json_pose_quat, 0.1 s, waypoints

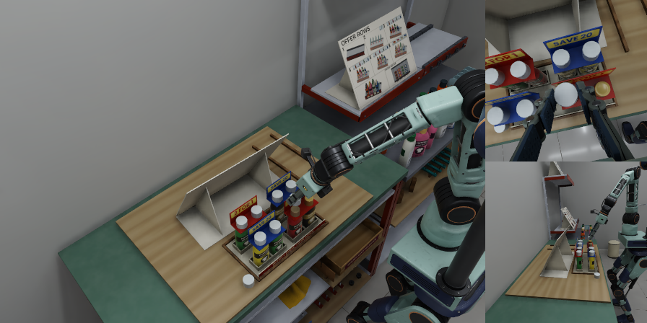R 395 259 218, 47 0 -88, 1 -100 0, 36. Base. Camera -187 918 1239, 56 -44 -70, -66 -75 -6
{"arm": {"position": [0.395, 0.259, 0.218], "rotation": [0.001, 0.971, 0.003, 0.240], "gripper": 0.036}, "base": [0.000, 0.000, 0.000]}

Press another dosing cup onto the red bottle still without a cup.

{"arm": {"position": [0.393, 0.259, 0.213], "rotation": [0.000, 0.971, 0.003, 0.237], "gripper": 0.000}, "base": [0.000, -0.001, 0.000]}
